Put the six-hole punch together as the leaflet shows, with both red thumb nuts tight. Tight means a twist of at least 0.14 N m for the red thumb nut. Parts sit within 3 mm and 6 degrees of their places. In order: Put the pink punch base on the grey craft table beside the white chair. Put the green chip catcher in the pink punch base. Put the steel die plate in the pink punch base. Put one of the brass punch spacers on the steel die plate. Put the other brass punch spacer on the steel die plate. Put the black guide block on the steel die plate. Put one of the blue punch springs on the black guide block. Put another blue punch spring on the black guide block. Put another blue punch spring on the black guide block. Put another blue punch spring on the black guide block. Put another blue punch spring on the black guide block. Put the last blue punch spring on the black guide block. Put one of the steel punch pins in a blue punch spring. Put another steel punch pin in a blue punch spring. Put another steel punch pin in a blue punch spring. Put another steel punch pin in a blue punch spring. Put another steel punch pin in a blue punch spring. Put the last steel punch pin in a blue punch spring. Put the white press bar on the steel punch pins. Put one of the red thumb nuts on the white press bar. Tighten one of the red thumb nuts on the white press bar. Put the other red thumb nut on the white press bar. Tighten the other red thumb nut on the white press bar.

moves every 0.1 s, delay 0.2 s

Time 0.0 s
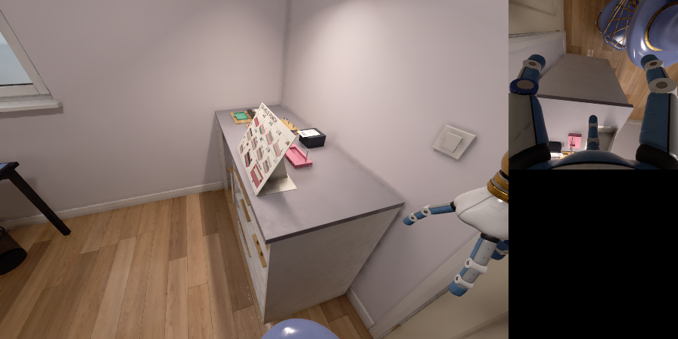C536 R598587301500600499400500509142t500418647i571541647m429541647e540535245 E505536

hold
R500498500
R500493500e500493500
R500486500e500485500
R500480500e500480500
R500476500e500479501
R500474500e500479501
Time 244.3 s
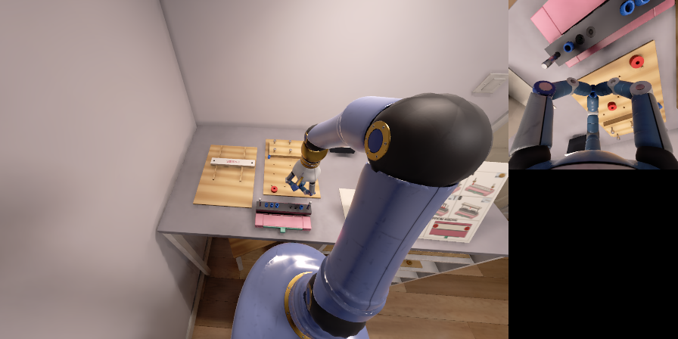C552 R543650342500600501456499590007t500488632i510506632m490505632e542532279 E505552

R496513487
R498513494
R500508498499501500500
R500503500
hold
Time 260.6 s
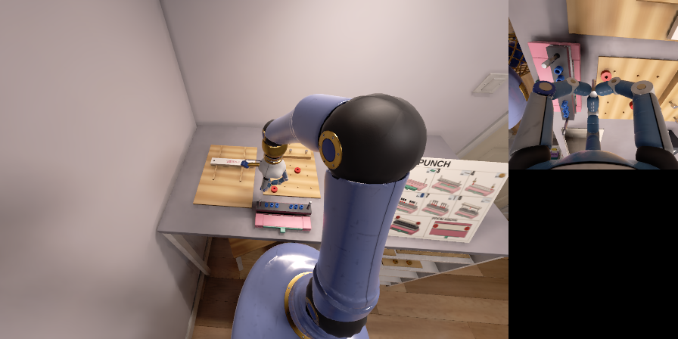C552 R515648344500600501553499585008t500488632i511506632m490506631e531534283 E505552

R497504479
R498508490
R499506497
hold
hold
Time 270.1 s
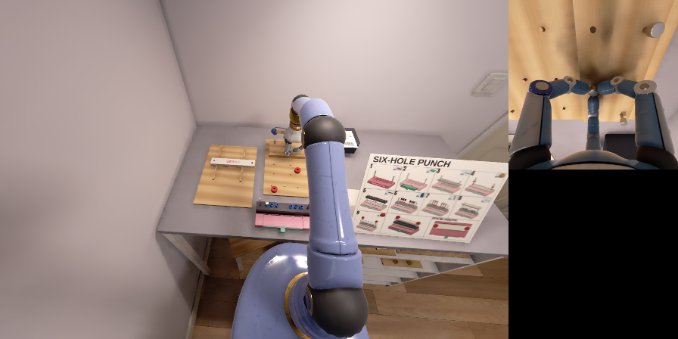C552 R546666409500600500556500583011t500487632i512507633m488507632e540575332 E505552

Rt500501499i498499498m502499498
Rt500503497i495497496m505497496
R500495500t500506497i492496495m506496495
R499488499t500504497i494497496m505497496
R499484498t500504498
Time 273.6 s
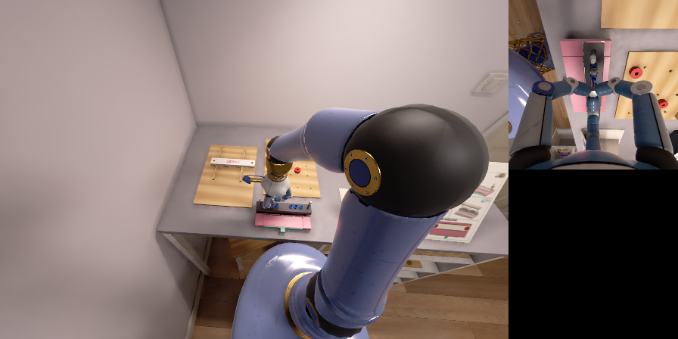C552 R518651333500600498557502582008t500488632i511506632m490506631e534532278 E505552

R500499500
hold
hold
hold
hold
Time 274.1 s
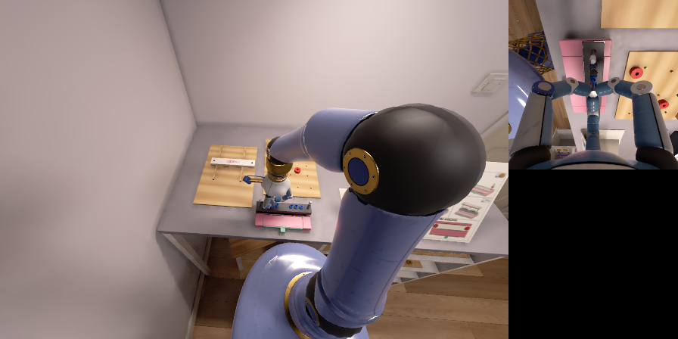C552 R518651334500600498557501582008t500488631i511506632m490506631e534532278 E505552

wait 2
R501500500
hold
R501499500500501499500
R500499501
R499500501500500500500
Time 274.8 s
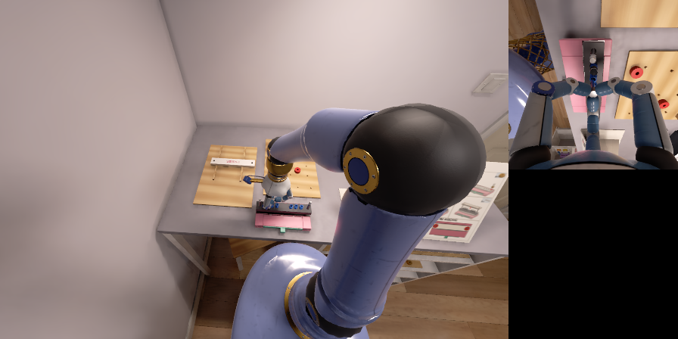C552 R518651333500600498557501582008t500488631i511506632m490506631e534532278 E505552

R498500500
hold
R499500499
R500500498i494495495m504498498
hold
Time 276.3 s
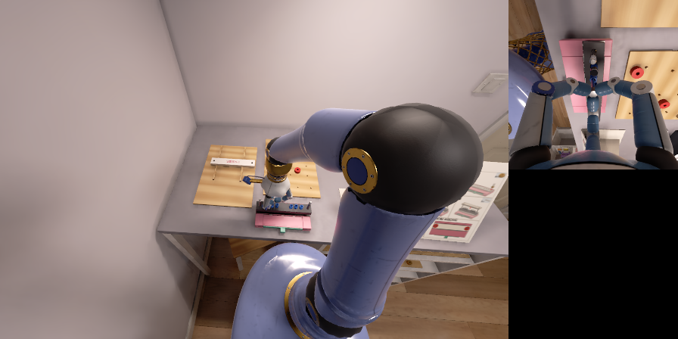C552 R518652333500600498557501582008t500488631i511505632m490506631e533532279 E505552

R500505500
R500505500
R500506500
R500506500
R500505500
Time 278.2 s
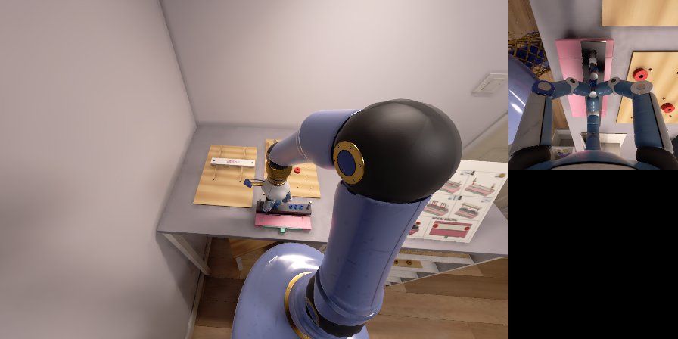C552 R518655334500600498557501582008t500488631i511505631m490506632e532533281 E505552

R499500498
R500499498
hold
R501500499
R502500499
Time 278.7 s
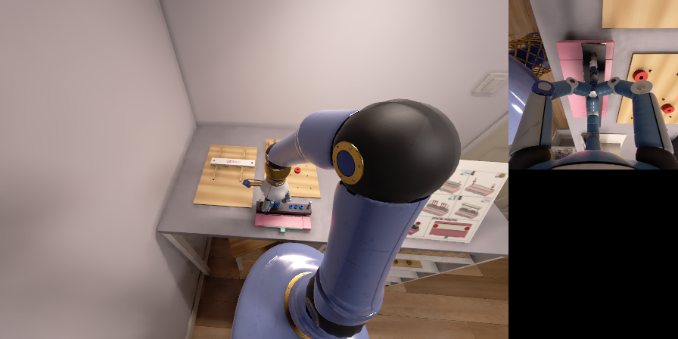C552 R518655333500600498557501582008t500488631i511505631m490506631e532533281 E505552

R502500500
R501500501
hold
R499500501
R499501500
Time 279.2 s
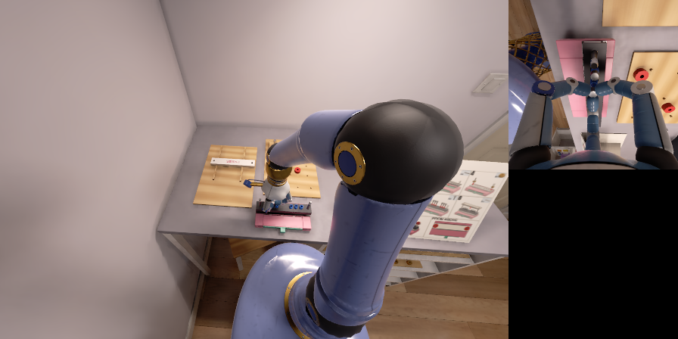C552 R518655333500600498557501582008t500488631i511505631m490506632e533533281 E505552

R500503500
R500504500
R500499500
hold
hold
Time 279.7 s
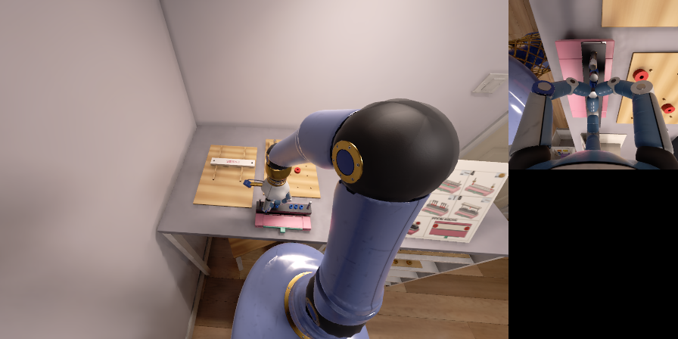C552 R518656333500600498557501582007t500488631i510505631m490505631e532533281 E505552

hold
hold
hold
R500499500
R502499500
hold
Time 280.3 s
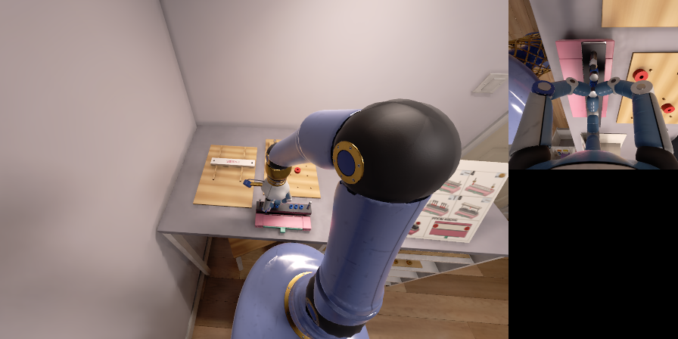C552 R518655333500600498557501582008t500488631i511505631m490506632e532533281 E505552

R501500502499500501500
R499500503
R497500502
R497500499
R498500498
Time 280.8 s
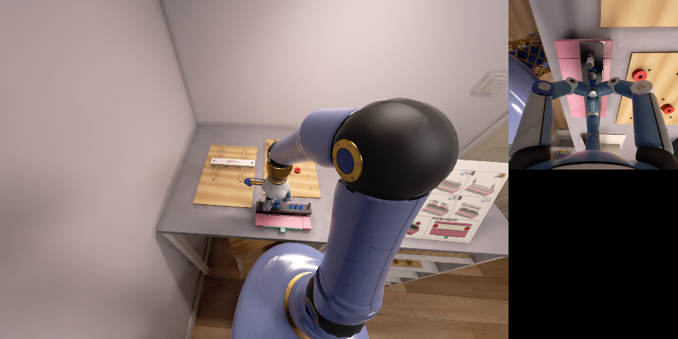C552 R518655334499600497557503582008t500488631i511505631m490506632e532533282 E505552

R499500497
R500499497
R501499497
R502500498
R503500500
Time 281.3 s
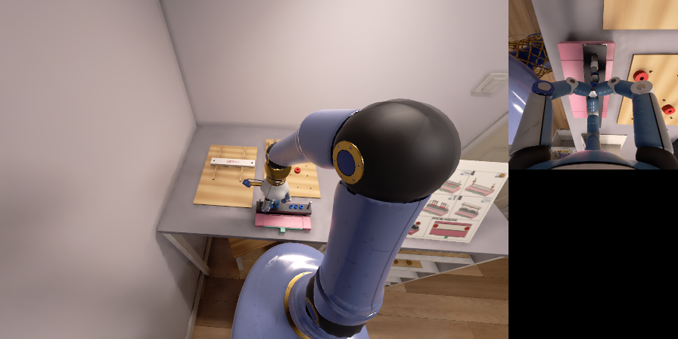C552 R518655333499600498557502582008t500488632i511505631m490506632e532533281 E505552

R503500502i495496497m505496496
hold
R499500501
R498500501
R499502501
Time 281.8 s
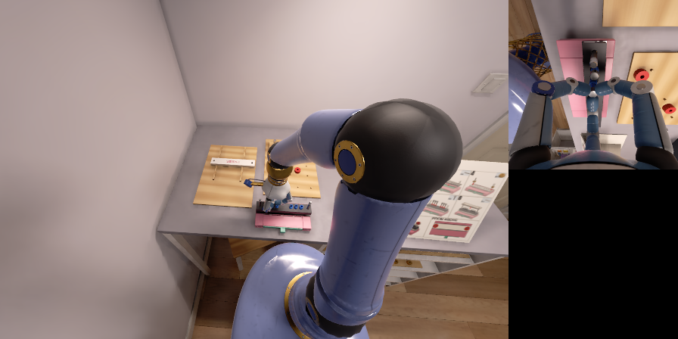C552 R518655333499600497557503582008t500487632i511505632m489505631e533533281 E505552

R500503500
R500500500
R500499500m505497498
hold
hold
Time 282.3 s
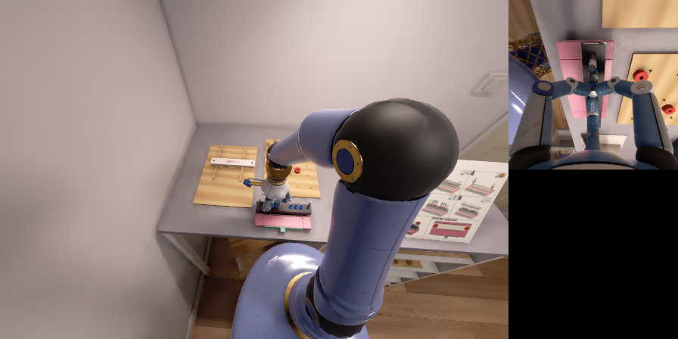C552 R518655333499600497557502582008t500488631i511505632m490505631e532533282 E505552

hold
hold
R500493499
R500486499501499499500
R500484500
R500487500
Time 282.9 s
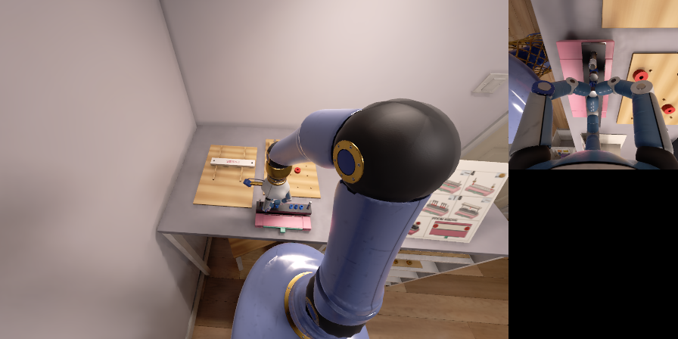C552 R518653333500600498557502582008t500488632i511505632m490505632e533532279 E505552

R500492500
hold
hold
hold
R500500500501500500500
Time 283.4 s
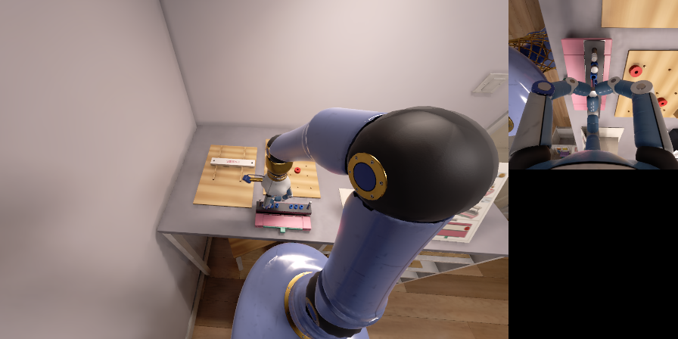C552 R518649333500600498556501583008t500488632i511505632m490505632e534532276 E505552

hold
R500501499501500500500
R500503499501500500500
R500504500
R500504500
R501504500
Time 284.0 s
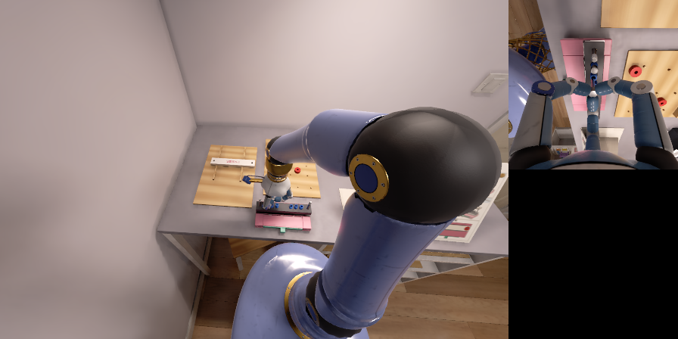C552 R518650333500600500556500583008t500488632i511505632m490505632e534532276 E505552

R501504500
R500505500
R499506501
R499505501
R500505500
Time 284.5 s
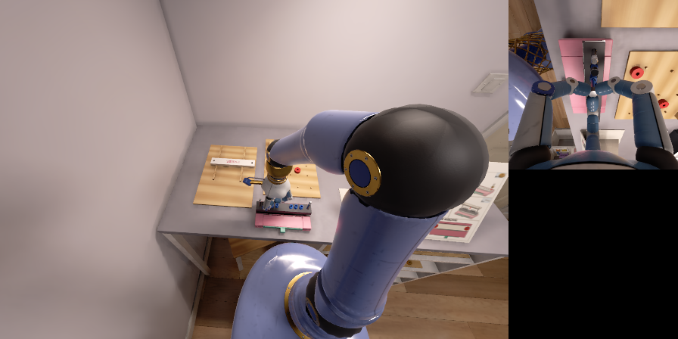C552 R518652333500600500556500583008t500488632i511505632m490505632e533532278 E505552

R501505499
R501504500
R501504500
R500505500m506498496
R500505500
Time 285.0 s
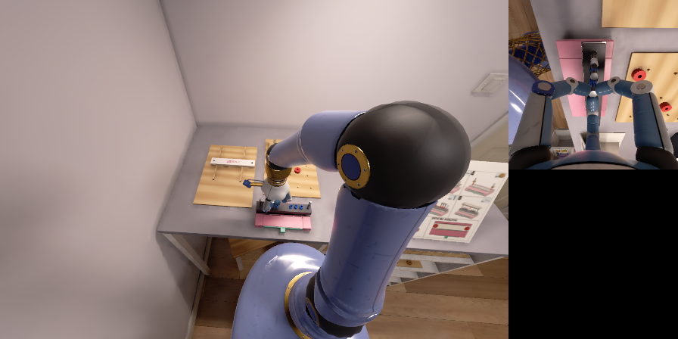C552 R518655333500600500556500583008t500488632i511505632m490505632e533533280 E505552

R500499500
hold
hold
hold
hold
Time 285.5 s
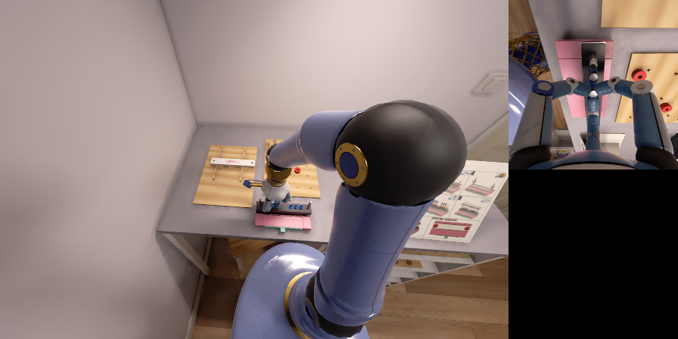C552 R518655333500600500556500583008t500488631i511505632m490506631e533533280 E505552

hold
R501499500
R501499499i493497496m504497497
R501500499
R501500501
R500500502
R499500501
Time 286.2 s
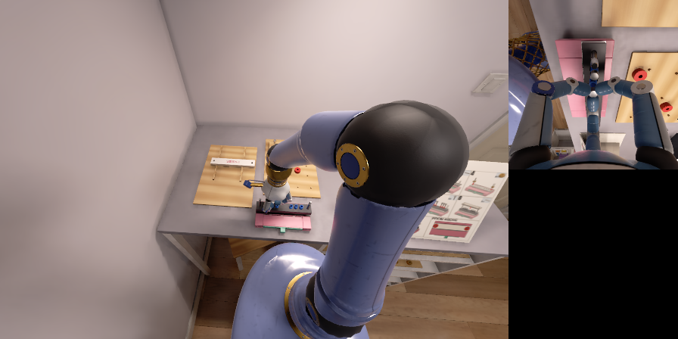C552 R519655333500600500556500583008t500488631i511506632m490505631e533533280 E505552

R498500500
R498499499
R499499498
R500500498
R501500498
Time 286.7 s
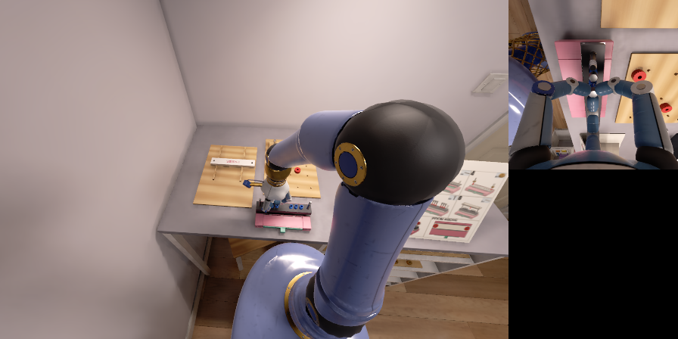C552 R518655333500600500556500583008t500488631i511506632m490505631e533533280 E505552

R502500499
R502500500
R501500501
hold
hold
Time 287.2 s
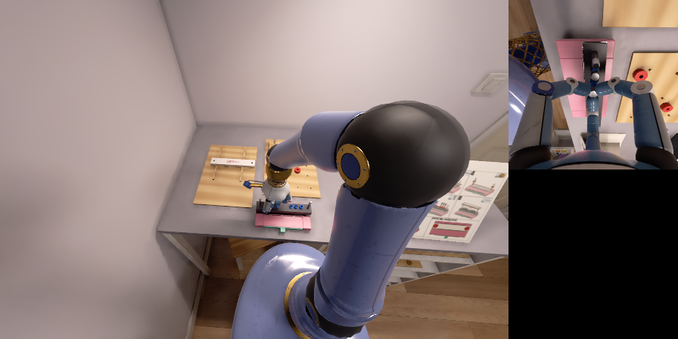C552 R518655333500600500556500583008t500488631i511506632m490505631e533533280 E505552

R500501500
R499503500
R500504500
R500499500
hold
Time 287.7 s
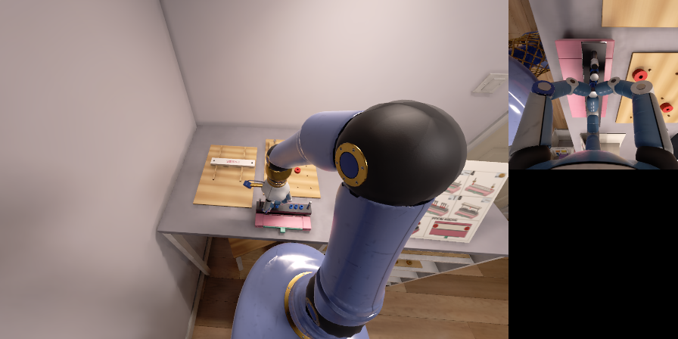C552 R518656333500600500556500583008t500488631i511506631m490505631e533533281 E505552

hold
hold
hold
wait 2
R502499500
R503499501
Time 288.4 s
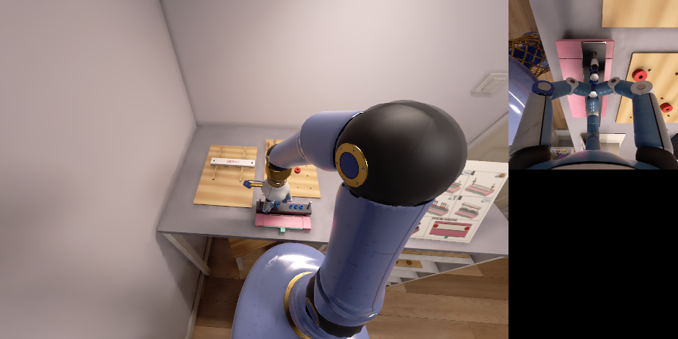C552 R518655333500600500556500583008t500488631i511506632m490505631e533533280 E505552

R501500502
R499500503
R498500502t500504498i493496495
R497500500
R497500499
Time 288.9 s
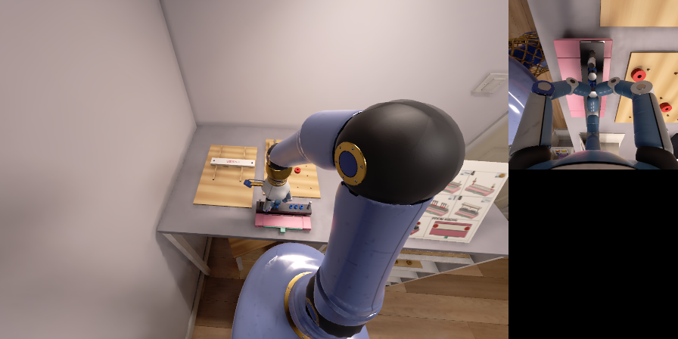C552 R518655334500600500556500583008t500488631i510506632m489505631e533533281 E505552

R498500498
R500499497
R501499497500500501500
R502500498
R503500499
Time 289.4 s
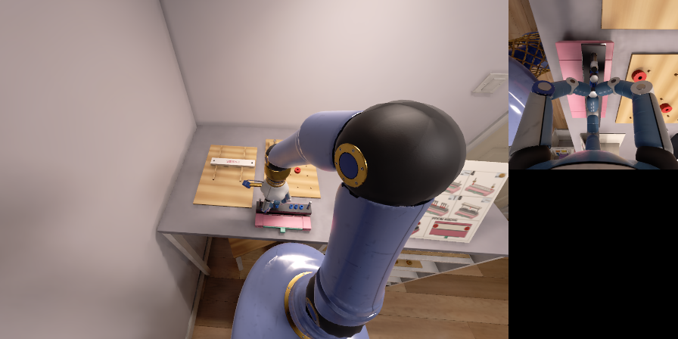C552 R518655333500600500556500583008t500488632i510506632m489505632e533533280 E505552

R503500501
R502500502
R500500502
R498500501
R498502500
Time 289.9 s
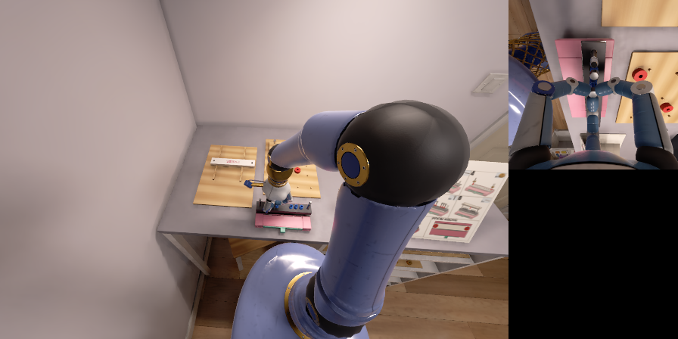C552 R519655333499600500556500583008t500488632i510506631m489505632e533533280 E505552

R499505500
R500500500
R500498500i495496497m505498498
hold
hold
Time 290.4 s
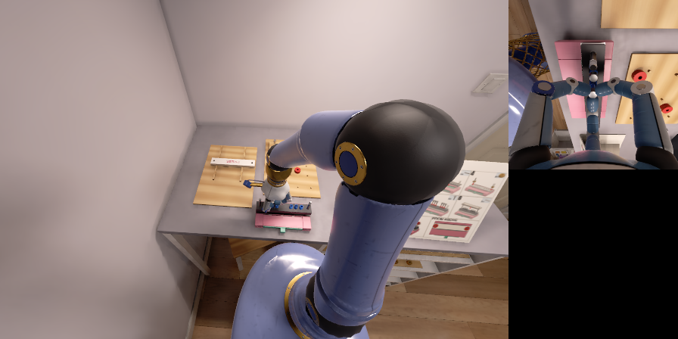C552 R518655333499600500556500583008t500488632i510506631m489505631e533533281 E505552

hold
hold
R501492499
R501485499
R500483499500500499500
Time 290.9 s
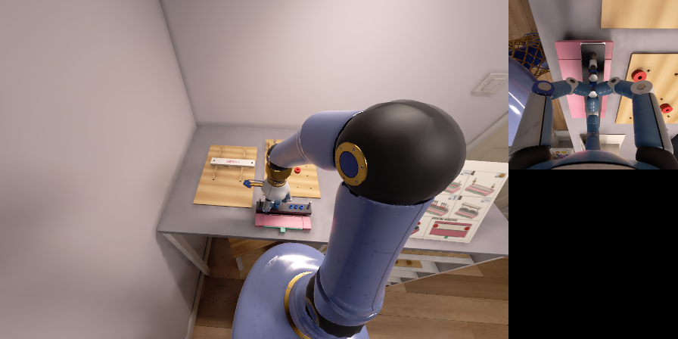C552 R518654333499600500556500583008t500488632i511505632m489505632e533532279 E505552

R500486499
R500492499
R500497500
hold
hold
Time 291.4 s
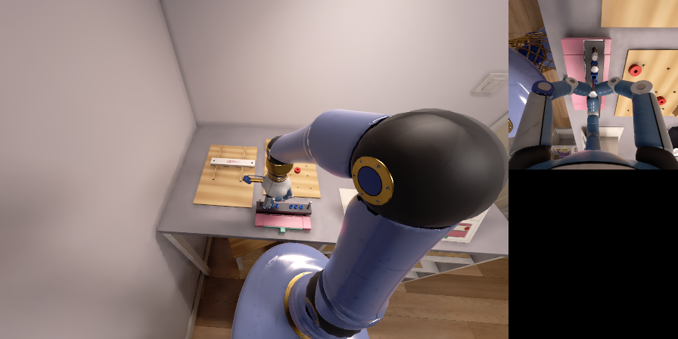C552 R518649333500600500557500583008t500488632i511505632m489505632e534531275 E505552

hold
R500502501499500500500
R500504502
R500504501
R500503500
R501503500
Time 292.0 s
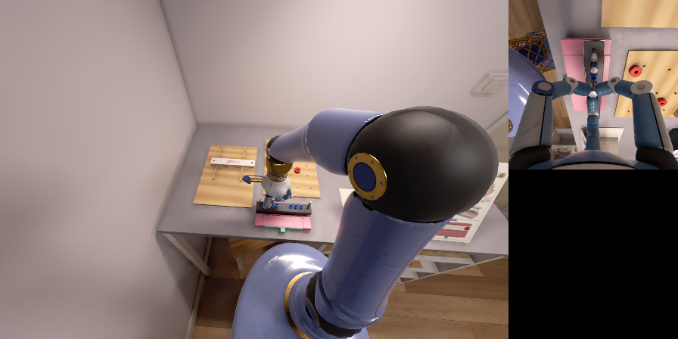C552 R518650333500600499556501583008t500488632i511505632m489505632e534532277 E505552

R501504500
R500505500
R500505500
R499505500
R499505500
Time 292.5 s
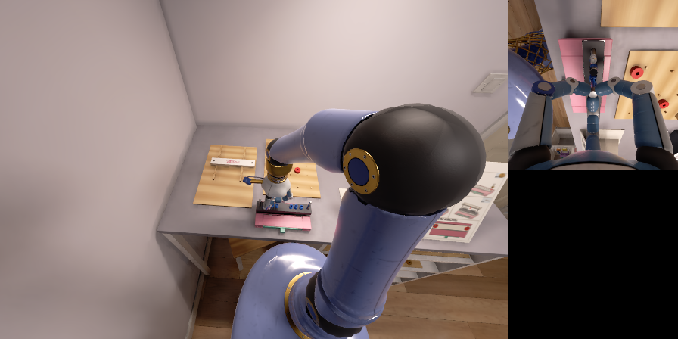C552 R518652333500600499556501583008t500488632i511505632m489505632e533532279 E505552

R500505500
R500505501
R501505500
R501504500
R500504500
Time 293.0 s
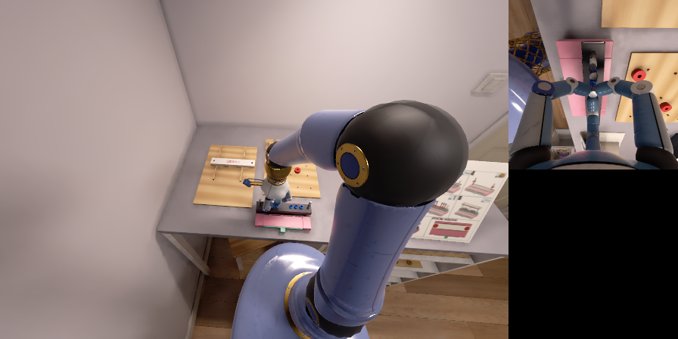C552 R518655334500600499556501583008t500488632i511505632m489505632e533533281 E505552

R500505500
R500504500
hold
hold
Rm505498497
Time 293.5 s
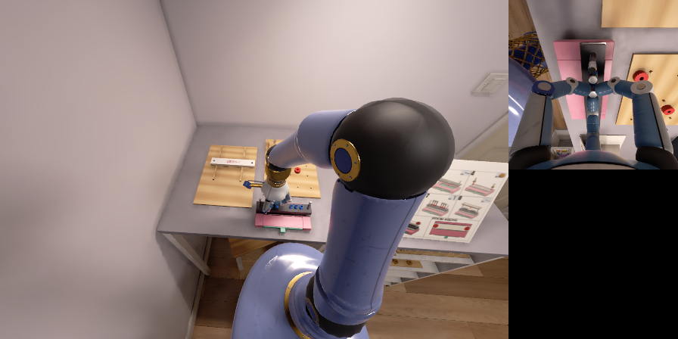C552 R518657334500600499556501583008t500488632i511505632m489505632e532533282 E505552

Rt500502499i498498499m502499499
Rt500499500i501500500m499500500
Ri501501500m499501500
Rt500498500i501501500m498501500
Rt500498500i502501500m498501500
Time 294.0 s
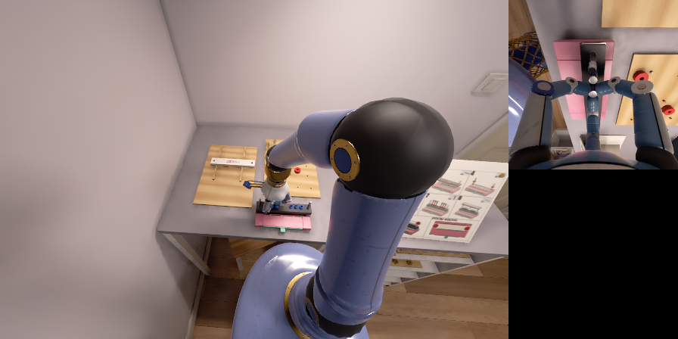C552 R518657333500600499556500583011t500486632i512506632m488506632e532533282 E505552

hold
Rt500499500m498501500
R500499500t500499500i501501500m499501500
R502494503
R505488507i501501500
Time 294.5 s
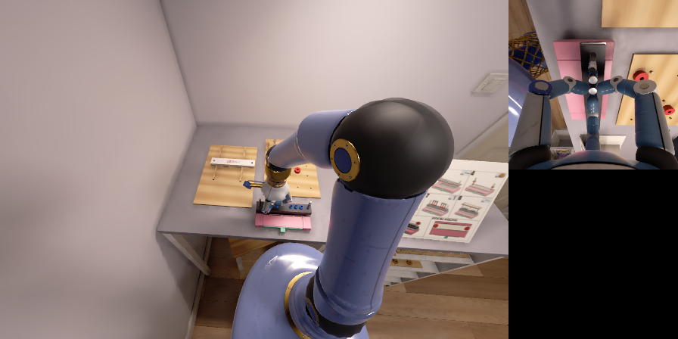C552 R518657333500600499556500583015t500484632i514507632m486507632e532533282 E505552

R513491521
R523497537m499501500
R529502547
R532503550
R532502551
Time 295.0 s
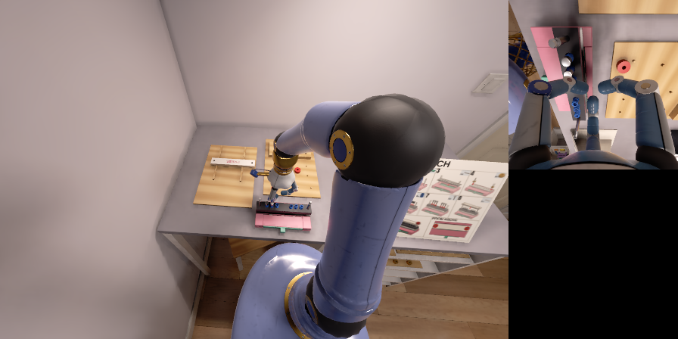C552 R527654347500600499557501582017t500484632i515508632m485508632e534536289 E505552

R532502551
R532503551
R532503551
R531503550502500500500
R531502551
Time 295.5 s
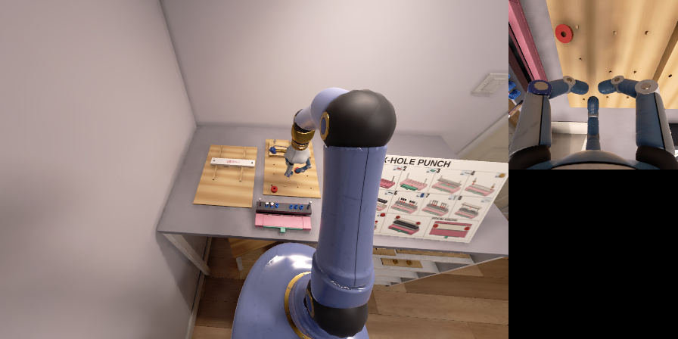C552 R544655374500600498557502582017t500484632i515508632m485509632e538547309 E505552

R530502548
R528503545
R523502538
R519502531
R514501523
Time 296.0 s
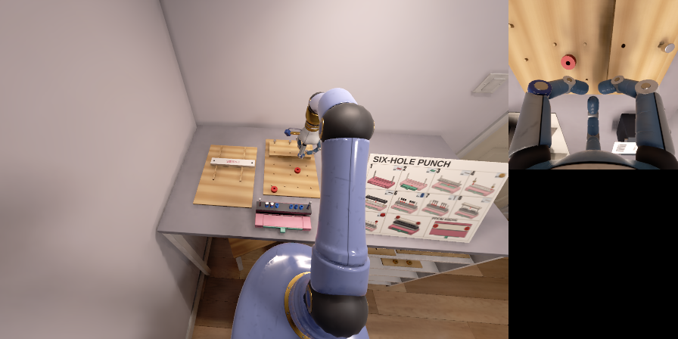C552 R560656399500600498557501582017t500484632i515508632m485509632e546564325 E505552

R509501517
R505500509
R502500503
hold
hold
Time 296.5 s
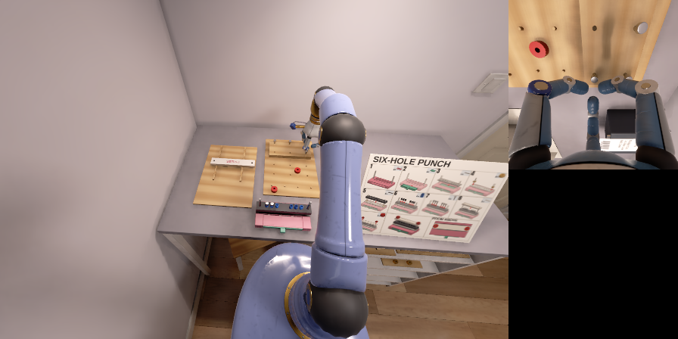C552 R565657406500600499557501582017t500484632i515508632m485509632e549572330 E505552

R500507501
R499513502501500500500
R499515501
R500515500
R500513500
